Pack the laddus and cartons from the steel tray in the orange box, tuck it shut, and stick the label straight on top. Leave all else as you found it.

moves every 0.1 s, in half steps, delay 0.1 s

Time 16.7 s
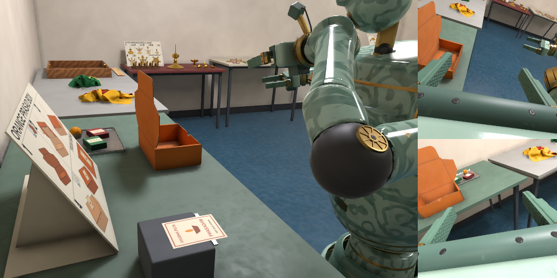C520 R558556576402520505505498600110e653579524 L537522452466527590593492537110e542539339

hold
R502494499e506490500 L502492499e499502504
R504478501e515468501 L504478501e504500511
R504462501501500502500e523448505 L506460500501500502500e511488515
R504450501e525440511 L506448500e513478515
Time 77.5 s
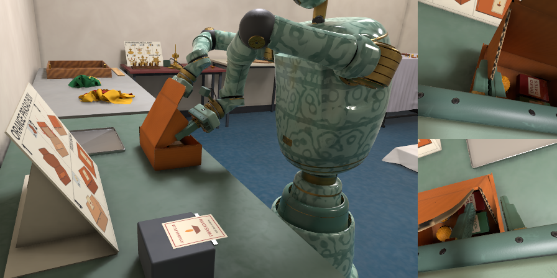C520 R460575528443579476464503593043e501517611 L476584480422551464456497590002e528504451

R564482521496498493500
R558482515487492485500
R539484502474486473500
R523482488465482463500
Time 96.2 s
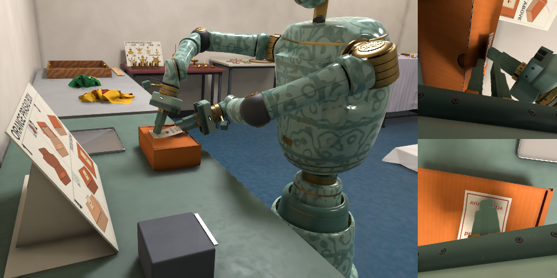C520 R457589504473593474431500572000e491518585 L474586511410527465475404490013e533554460

Le479428526
L511498503e488442527
L527496510e496472520
L537494509e500500506
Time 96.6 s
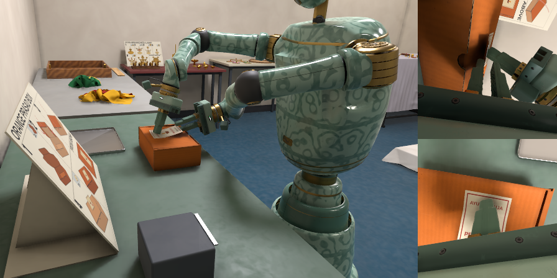C520 R457589504473593474431500572000e491518585 L475586511410527465475404490013e528540465

L539492502e502512493
R500504500 L535482478
R503494501 L530470452
R512486504 L529460429e496496423
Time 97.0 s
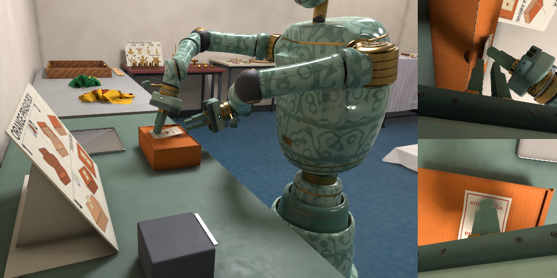C520 R457589504473593474431500572000e491518585 L483584511410528465474404490013e528541463

R524480509 L532454420e492466425
R532488513 L536452417e487416443
R532500513 L534454417e490380463
R522508510 L525460430e497382484
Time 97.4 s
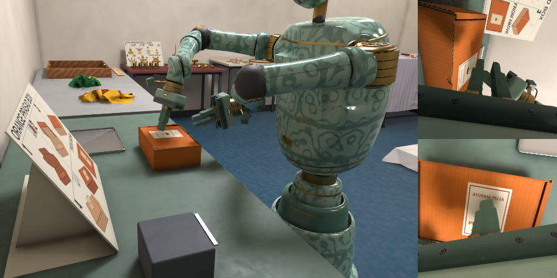C520 R462587505473593474431500572000e492516587 L490575495410528466474404490013e527533448

R513514506 L518470448e503408495
R505518503 L511484469e504448499
R502516499 L504492486e503476503
R502512499 Le501492504
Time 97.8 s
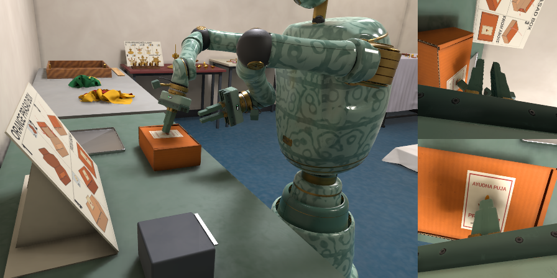C520 R464589506473593474431500572000e492517589 L494569484410527465474404490013e527513445

hold
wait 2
L500500500
R502508499
R503496501
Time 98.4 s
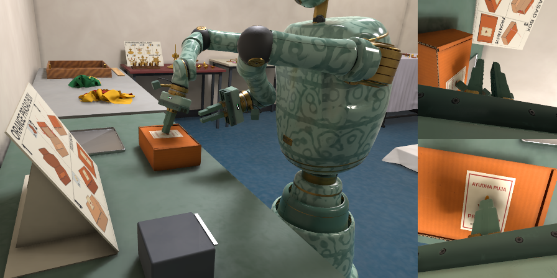C520 R464589506473593474431500572000e492517589 L494569484410527465474404490013e527513446

R507486502
R519480506
R529486511
R534496514
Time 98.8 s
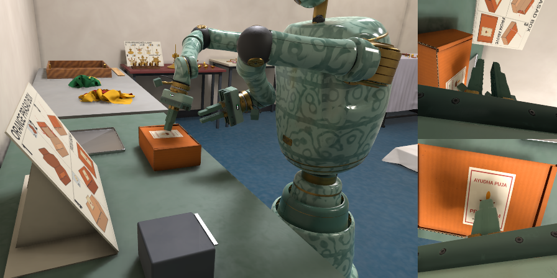C520 R467587507473593474431500572000e492515590 L494569484410527465474404490013e527513446

R531506511
R521514506
R509518503
R504518501
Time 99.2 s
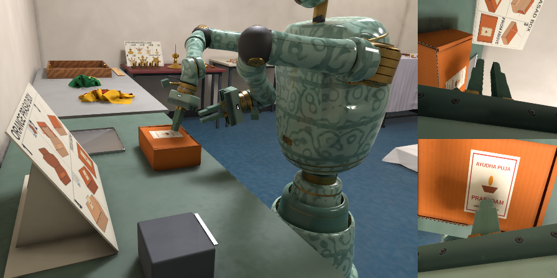C520 R472589509473593474431500572000e493515592 L494569484410527465474404490013e527513446

R503514501
hold
hold
hold
hold
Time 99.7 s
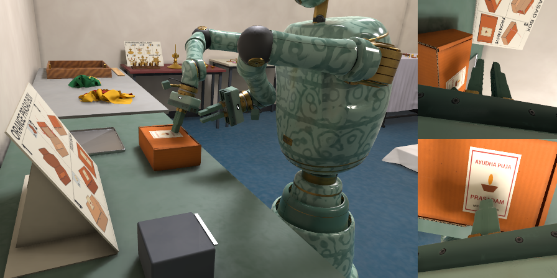C520 R472590510473593474431500572000e493516592 L494569484410527465474404490013e527513446

R500490500499500498530 L500500500500500500517
R499468504500500500500
R492446515497500503500
R488438533494500506500
